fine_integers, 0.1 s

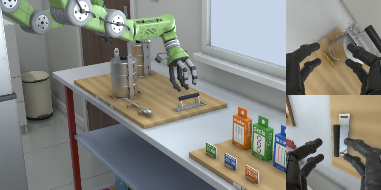R 576 -182 105, 1 -56 -83, -1 83 -56, 41, tips 19 -29 146, 18 29 146, -18 29 146, -18 -29 146. L 551 357 208, 54 18 -82, 70 -64 32, 53, tips 19 34 147, 18 -34 147, -18 -34 147, -18 35 147. Base. Camera -409 -1628 678, 45 83 -33, 87 -49 -4
57577,-18208,10519,-157,30002,-9162,4132,1850,-2868,14634,1842,2864,14613,-1842,2902,14623,-1842,-2882,14637,55133,35713,20825,26191,12973,9046,5253,1876,3405,14664,1842,-3448,14706,-1842,-3423,14676,-1842,3456,14715,0,0,0

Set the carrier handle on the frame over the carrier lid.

57607,-18448,9840,-159,30006,-9169,4158,1850,-2831,14580,1842,2896,14619,-1842,2932,14629,-1842,-2912,14643,55145,35728,20819,26190,12973,9040,5210,1876,3455,14657,1842,-3422,14703,-1842,-3393,14672,-1842,3499,14710,-4,4,0
